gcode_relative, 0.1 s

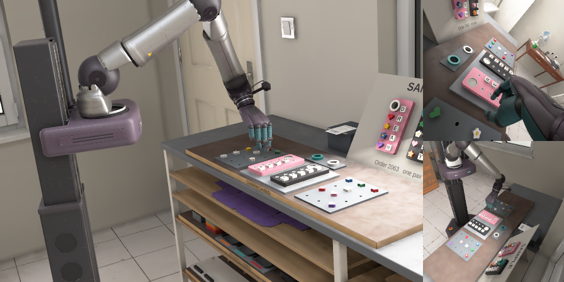R 528 89 83, 0 0 -100, 33 -94 0, 13, tips 15 27 125, 15 67 126, 7 43 74, -10 41 66, -22 39 60. Base. Camera 144 -1604 639, 12 95 -29, 98 -16 -10

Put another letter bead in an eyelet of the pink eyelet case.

G91 G1 X-15.8 Y17.9 Z0.3 A0.0 B-0.1 C0.2 S13.4
